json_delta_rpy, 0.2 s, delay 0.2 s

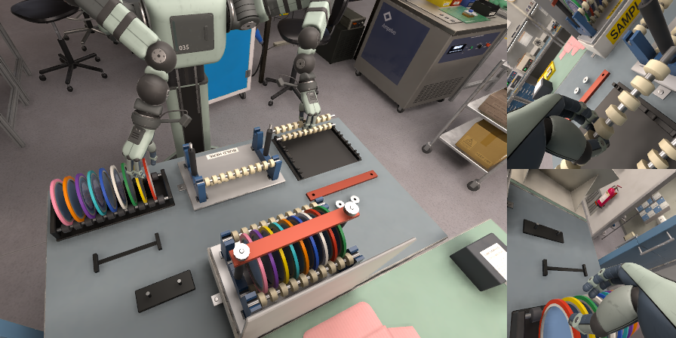R 549 -256 176, 0 1 -100, 64 -77 -1, 32, tips 13 16 105, 20 61 105, 6 62 106, -8 34 55. L 480 283 114, 0 -1 -100, -100 0 0, 13, tips 13 -27 104, 20 -53 105, 5 -53 105, -8 -36 47. Base. Camera 1041 -228 734, -55 32 -77, 41 91 9

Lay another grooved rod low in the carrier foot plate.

{"right": {"position": {"x": 0.1, "y": -0.5, "z": -0.2}, "grip": 0.41}, "left": {"position": {"x": -7.1, "y": -52.5, "z": 12.1}, "grip": 0.00}}
